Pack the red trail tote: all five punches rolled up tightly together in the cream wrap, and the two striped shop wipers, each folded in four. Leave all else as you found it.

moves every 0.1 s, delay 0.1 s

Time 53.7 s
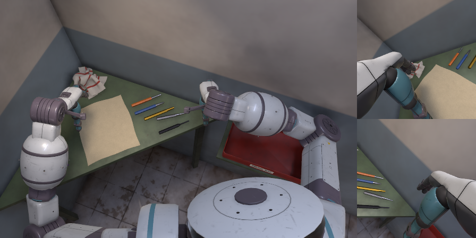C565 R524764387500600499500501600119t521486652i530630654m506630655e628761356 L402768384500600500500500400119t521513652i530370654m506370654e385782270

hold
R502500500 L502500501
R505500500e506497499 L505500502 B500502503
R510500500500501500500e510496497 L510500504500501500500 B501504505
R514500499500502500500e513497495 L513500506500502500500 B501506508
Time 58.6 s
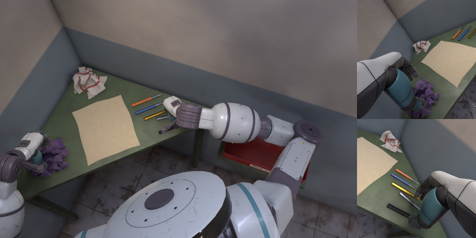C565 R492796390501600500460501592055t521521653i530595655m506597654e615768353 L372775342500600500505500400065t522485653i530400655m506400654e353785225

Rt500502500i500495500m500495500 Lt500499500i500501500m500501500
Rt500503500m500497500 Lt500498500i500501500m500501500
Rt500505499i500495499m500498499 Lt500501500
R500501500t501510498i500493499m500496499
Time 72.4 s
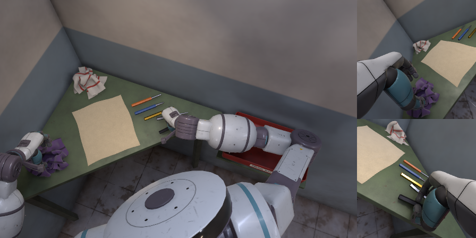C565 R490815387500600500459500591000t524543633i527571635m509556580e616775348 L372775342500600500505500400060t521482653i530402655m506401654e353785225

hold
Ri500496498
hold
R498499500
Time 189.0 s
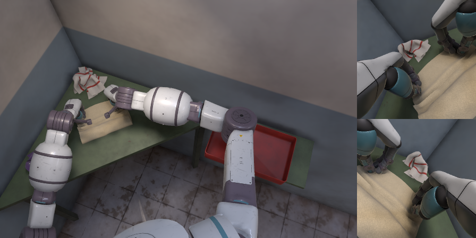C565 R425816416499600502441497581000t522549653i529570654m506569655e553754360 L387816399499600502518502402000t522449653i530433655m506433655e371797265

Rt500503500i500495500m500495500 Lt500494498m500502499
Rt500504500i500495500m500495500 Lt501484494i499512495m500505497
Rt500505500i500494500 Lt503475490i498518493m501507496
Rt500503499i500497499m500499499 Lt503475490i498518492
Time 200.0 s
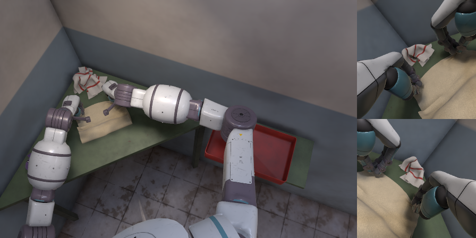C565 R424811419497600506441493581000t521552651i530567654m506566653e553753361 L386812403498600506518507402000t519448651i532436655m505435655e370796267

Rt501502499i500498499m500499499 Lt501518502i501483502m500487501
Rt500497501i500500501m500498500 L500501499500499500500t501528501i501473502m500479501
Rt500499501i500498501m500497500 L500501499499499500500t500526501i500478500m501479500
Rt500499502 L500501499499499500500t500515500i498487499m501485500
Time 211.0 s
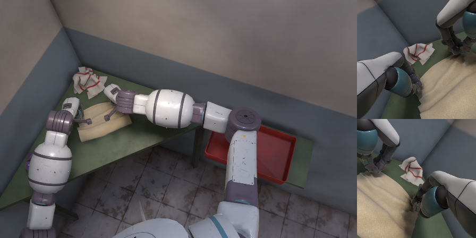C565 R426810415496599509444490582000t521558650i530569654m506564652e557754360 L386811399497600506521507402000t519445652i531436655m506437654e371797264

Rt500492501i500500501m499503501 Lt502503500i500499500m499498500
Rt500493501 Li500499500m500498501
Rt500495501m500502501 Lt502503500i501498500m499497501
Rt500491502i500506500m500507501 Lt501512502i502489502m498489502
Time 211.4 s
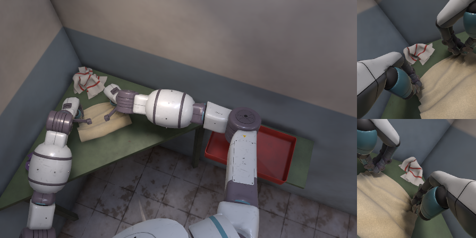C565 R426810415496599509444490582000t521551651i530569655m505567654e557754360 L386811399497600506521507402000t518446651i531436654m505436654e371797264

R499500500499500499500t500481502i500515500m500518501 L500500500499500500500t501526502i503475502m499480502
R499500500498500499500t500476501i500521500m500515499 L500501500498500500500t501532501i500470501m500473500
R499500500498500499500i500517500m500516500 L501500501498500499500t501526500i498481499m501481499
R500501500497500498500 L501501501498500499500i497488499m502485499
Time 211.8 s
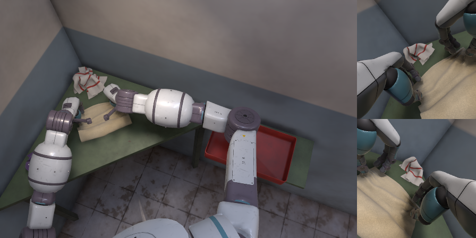C565 R426810415496600508444491582030t521533653i530583655m505582654e556754360 L386811399497600505521506402036t520470653i533412656m503415656e371797265

Rt501498500i499503499 L501500501498500499500t500505500
R499500501497500499500 L500500501498500500500i499497500m501496500
R499501500497500499500 L500499501498500500500
R499500500497500499500 L501500501497500499500t501499500
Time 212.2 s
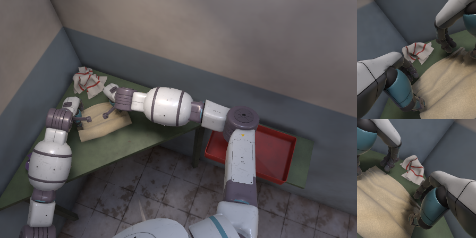C565 R426810414498600504444496583047t521524653i530592654m505591655e555753361 L387811399499600502521502402063t520484653i530401655m505401655e371796267

R499501500498500498500 L501501501497500499500i500501499
R499500501498500498500 L501501501498500499500
R499501500497500499500 L501500501498500499500
R500500500497500499500 L500500501498500499500
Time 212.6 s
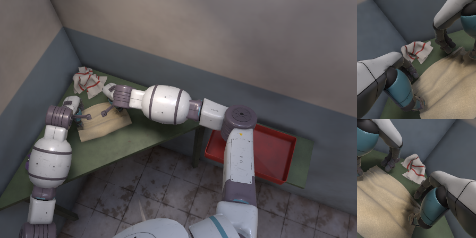C565 R425810414501600500444500583047t521524653i529592654m505591655e553752361 L387811399500600498521498402061t521483653i530402654m505401655e372795269

R500500500497500499500 L500499501498500500500
R499500500498500498500 L500500501498500500500
R499501500498500499500 L501500501498500499500
R499500500498500499500 L500501501498500499500
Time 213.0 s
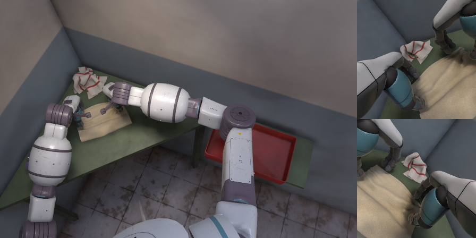C565 R425810414503600497444504583047t521524653i529592654m505591655e551752362 L387811400501600496521496402061t521483653i530402654m505401655e372794271

R500501500 L500501500
R499503500 L500503500499500500500e497498500
R500507500 L500507499
R500510500 L499511500
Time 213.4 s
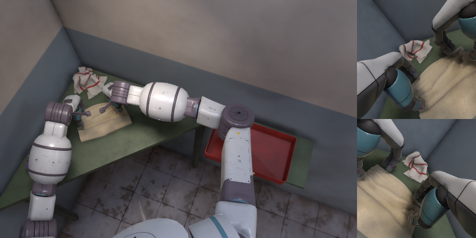C565 R425811414503600495444506582047t521524653i529592654m505591655e550752362 L388811400502600494521494402061t521483653i530402654m505401655e372793272

R500512500 L500513500
R500512500e499502499 L501511500
R500509500 L501508500
Rm501501500
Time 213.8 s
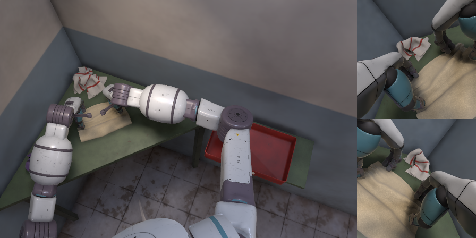C565 R425815414503600495444506582047t521524653i529592654m505591654e550753361 L387816400501600494521493402061t521483653i530402654m505401655e372794270

hold
Ri501500501 Lm501500500
hold
Rt500501500i500499500m500499500 Lt500498500i500502500m500502500
R501505499t500503500i500498500 L500504499t500497500m500501500
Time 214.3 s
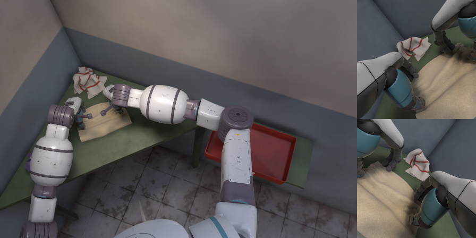C565 R425815414503600496444505583047t521524653i530591655m506592654e550753361 L388816400501600494521494402060t521483653i530402654m506402654e372795270

R501505498t501511499i500493499m500496499 L500504498t501491500i500506500m500503500
R502505498t501520496i500487497m500494498 L500504497t500498500i500503500
R502504498t502525494i500483496m500491498 L500504497499500500500t500496500i500504500m500504500
R502503498t501519495i500487497m500492499 L501504497i500504500m500504500
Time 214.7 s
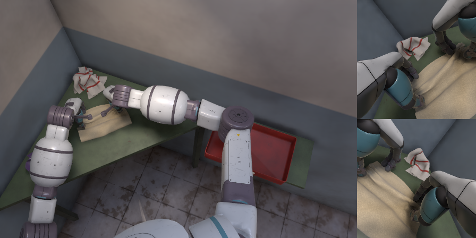C565 R425816413503600496444505583023t522540650i530581652m506586653e551753361 L388816399501600495521495402052t522477653i530406654m506405654e372795269

R502502498t501512497i500491499m500493500 L501504496t500494499i500503500m500501500
R502502498t500503500m500495500 L501504496t501484497i500510499m500504499
R501501498t500499502i500498501 L500505496t502475494i500516497m500508498
R501501498t499496502i500500501m500499501 L500504497499500500500t502478495i499516497m500509498
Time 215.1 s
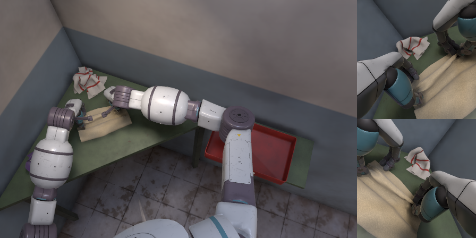C565 R426816413503600495444506582002t523552648i530571651m506577652e551754361 L388816398501600495521495402034t522466651i530414653m506410653e372796268

R501502498500500500500t499495502i500501501 L500503497t501485496i499511498m500508499
R502502498t499493502i500503501m500501501 L500502497t500491498i500508499m500507500
R502502498t499489503i500506502m499502502 L501501497500500500500t500494499i500506499m500506500
R502502498500500500500t499491503i500506502 L501501497t500494499i500506499m500505500
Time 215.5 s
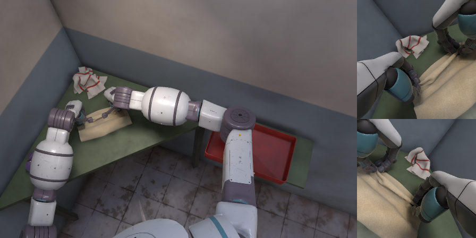C565 R427816412503600496444505582009t522546651i530573653m506577653e552754361 L388817396501600494521494402003t524447647i530428651m506421652e372796267

R502503498t500496502 L500502497t500493498i500507498m500505499
R502504498t500499501m500502501 L500502497t500493498i500508498m500504500
R502504499500500500500t501508498i500497500m500498500 L500502497500500500500t500495499i500507498
Rt501516496i500492498m500495499 Lt499498500i500506499m500501501
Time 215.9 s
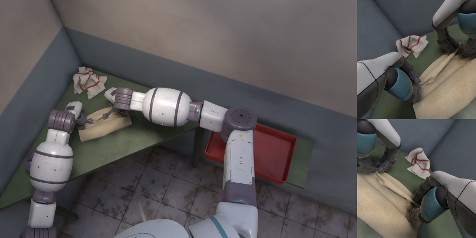C565 R427816411502600496444504582018t521540653i530576654m506579654e553754361 L389817395501600495521495402000t524446648i530427652m506427651e371797266

Rt501517495i500491497 Lt499502502i500503500m500499501
Rt501510497m500497499 Lt499504502i500501500m500499501
Rt500503499i500498500m500499500 Lt499505502i500500501m500499501
Rt500498501i500500501m500501501 Lt499506502i500498501m500499501
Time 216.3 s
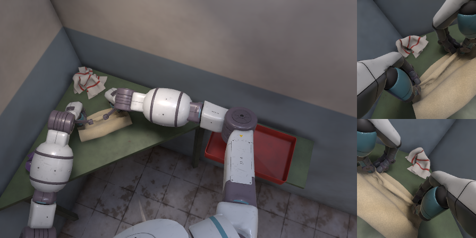C565 R427816411502600496443504582000t522552650i530570652m506574652e554754360 L389817395501600495521495402002t522450650i530429652m506426652e371797265

Rt500497501i500501501
Rt500497501 Lt500504501i500498501m500499501
Rt500497501i500502501 Lt500503501i500497501
Rt500496501i500503501m500501501 Lm500498501
Lt500502501
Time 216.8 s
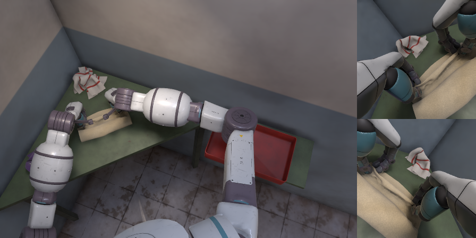C565 R427816411502600496443504582004t522548652i530570653m506574653e554754360 L389817395501600495521495402009t521456652i530428653m506426653e371797265

hold
Rt500498501i500503501
hold
R501503500501501501500t500502500i500501501m500500501 L499503499502500501500t500496499i500500501m500500501
R502503498503501502500t500507498i500498500m500499500 L500503498504500501500t501491498i500503500m500502500
R502503498503500502500t501515495i500493498m500496499 L500503497504500501500t502483494i499509497m500505498
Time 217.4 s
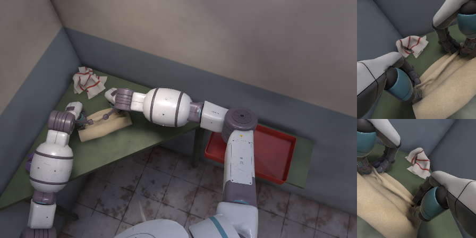C565 R427816411502600497444504583007t522545653i530571653m506574653e554754360 L389816395501600496521496402010t521457653i530428653m506426654e371797265

R501503499t502522492i500487495m500492497 Lt502478491i499514494m500508497
Rt502519492 Li499513495
Rt502519492i499487495
Rm501497499 Lt502482493
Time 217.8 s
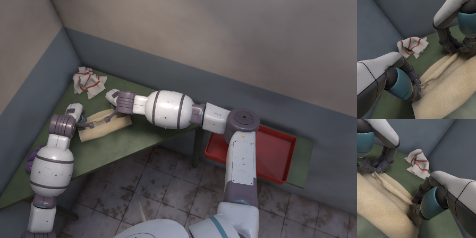C565 R428816410500600500444500583000t522552651i531569653m506568652e556755360 L389817394500600500521500402000t522449651i530430653m506432651e371799262

Ri499486495 Li500514495m500502499
Rt503519492m500497499
Lt502481493i500515495m500503500
Rm500496499 Lm500503499
Rt503520492i499486494
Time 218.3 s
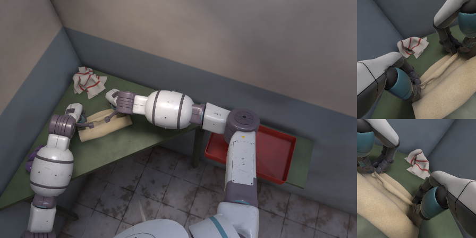C565 R428816410500600500444500583000t522552651i530569654m506567652e556755360 L389817394500600500521500402000t522448651i531430654m506433652e371799262

Lt503480492i499516494m500504499
R500501500501500500500i499485494 L499502500500500500500
R501499500 L500499500501500500500
R501496499502500501500 L500496499502500501500t502479491
R501491499504500501500 L501491498503500502500i498517494m501504498
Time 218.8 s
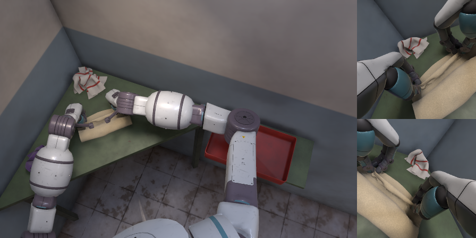C565 R428816410500600501444499583000t522552651i530569654m506567652e556755359 L389816394500600501521501402000t522448651i531430654m506434652e371799262

R502488497505500502500 L501488496504500502500
R502487497505500502500e508495500 L501487496505500502500
R502490498504500502500 L501489496504500502500t503478491
R500491499503500501500 L500492498503500501500
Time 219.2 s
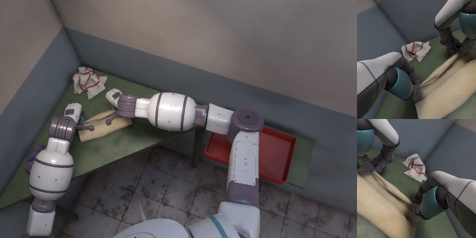C565 R428811409497600508444492582000t522552651i530569654m506567652e559755359 L389811393497600507521508402000t521449652i529431654m506434652e370800259

R501496499 L500496499502500501500
Li500517493
R500500500500500500500 L500499500500500500500
hold
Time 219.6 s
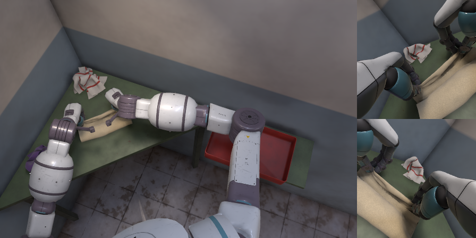C565 R429809409496599509444490582000t522552651i530569654m506567652e560754359 L389810392496599510521510403000t522449652i531431654m506434652e369800258

hold
hold
R502498498501500501500 L501498497501500500500
R503494495503500501500 L502496495503500501500
R504490492505500502500 L503492492504500502500
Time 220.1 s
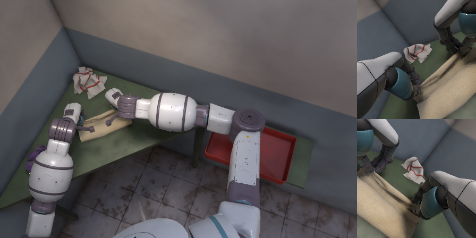C565 R429809409496599510444489582000t522552651i530569654m506567652e561754359 L389809392496599510521511403000t522449652i531431654m506434652e369800258

R505488490506500503500 L503490490505500502500
R506490489506500503500 L504490489506500502500
R506492488506500502500 L505492488506500503500
R506496488506500502500 L505495486506500503500
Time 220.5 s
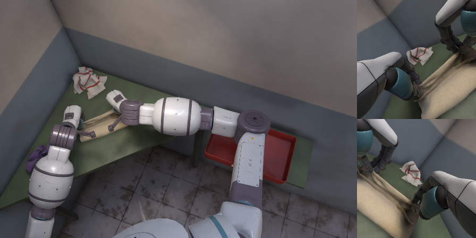C565 R430805405492598518445481581000t522552651i530569654m506567652e566755357 L391805389493598517521518404000t522449652i531431654m506434652e368802253

R505499487506500503500e511504495 L506499485507500503500
R505501487507500503500 L506501485507500503500
R506501487507500502500 L507502484507500503500e498508476
R506502486506500502500 L507503484507500503500
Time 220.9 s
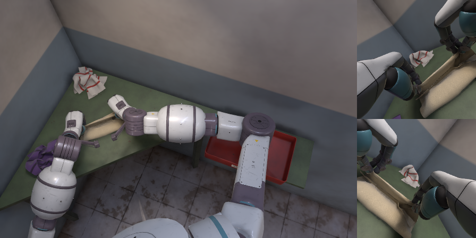C565 R432803400488596527446471579000t522552651i530569654m506567652e570757355 L393804383489596527520528406000t522449652i531431654m506434652e368806245

R506503485506500503500 L506504485507500503500
R507505484506500503500 L506505486506500503500m500505498
R507507485506500502500 L506505486505500502500
R506506488505500502500 L505505488504500502500
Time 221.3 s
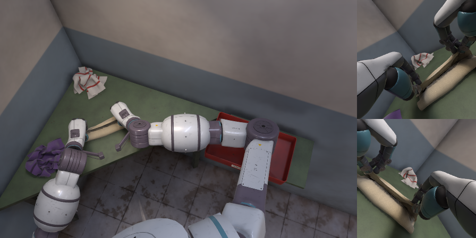C565 R435804395485592535447462576000t522552651i530569654m506567652e575761351 L395805378485592536518538409000t522449652i531431654m506434652e369809235

R504504491504500501500e506504495 L503504492503500502500t502478491
R502503495e503500498 L502502496502500501500
R500501499501500500500t503520492
R500501500
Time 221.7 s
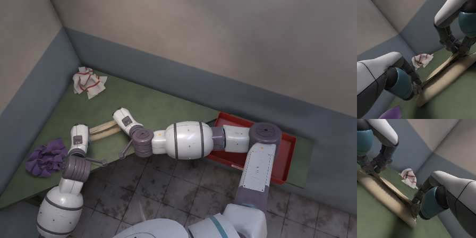C565 R437806391483590540448457574000t522552651i530569654m506567652e577763349 L397806374482590540517543411000t522448652i531431654m506434653e370811229

hold
Ri499484494m500496498
R500500499 L500501499
R501502498t503520491 L500502498
R502504497501500501500t503521491m500495498 L501504496501500500500
